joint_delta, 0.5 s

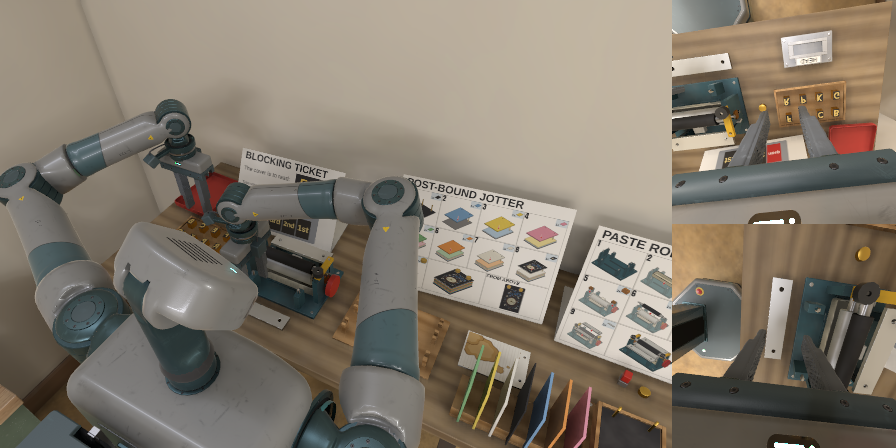R joints 101 -14 -100 92 -80 77 14, 427 225 110, 0 0 -100, 100 0 0, 57. L joints 97 71 -81 110 -83 103 -138, 513 449 208, 0 0 -100, -2 100 0, 46. Torso joints 669. Base. Camera -123 -306 992, 64 35 -68, 46 -89 -2

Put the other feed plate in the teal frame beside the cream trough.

R467490468513468472525500 L500500500501500500501500 B500500500
